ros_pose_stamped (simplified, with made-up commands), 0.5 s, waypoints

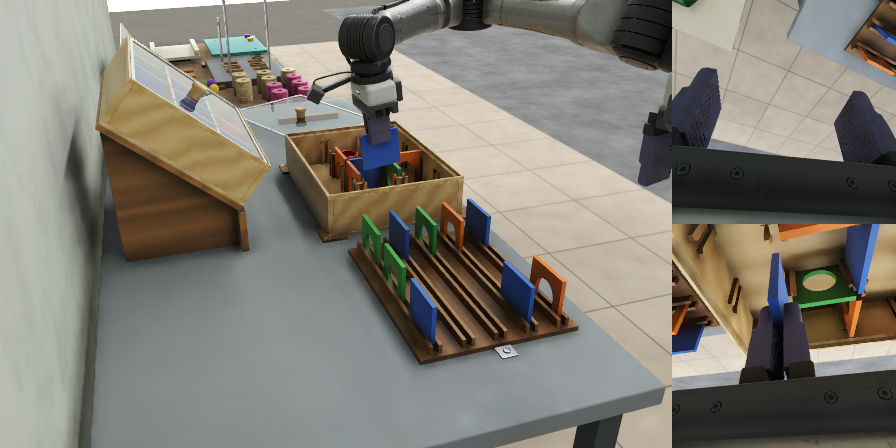R 377 -503 945, -12 3 -99, -26 -97 0, 5. L 436 107 1082, 0 0 -100, 0 -100 0, 94. Base. Camera 1001 388 1330, -45 -76 -46, -85 52 -2
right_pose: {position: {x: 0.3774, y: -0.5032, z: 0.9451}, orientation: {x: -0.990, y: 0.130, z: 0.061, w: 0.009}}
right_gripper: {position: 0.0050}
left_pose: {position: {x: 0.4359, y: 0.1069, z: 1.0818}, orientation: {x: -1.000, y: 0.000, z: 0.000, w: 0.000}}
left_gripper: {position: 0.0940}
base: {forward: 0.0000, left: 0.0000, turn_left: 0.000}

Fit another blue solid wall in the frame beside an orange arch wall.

right_pose: {position: {x: 0.3790, y: -0.5038, z: 0.9166}, orientation: {x: -0.989, y: 0.131, z: 0.062, w: 0.006}}
right_gripper: {position: 0.0000}
base: {forward: -0.0001, left: 0.0001, turn_left: 0.000}
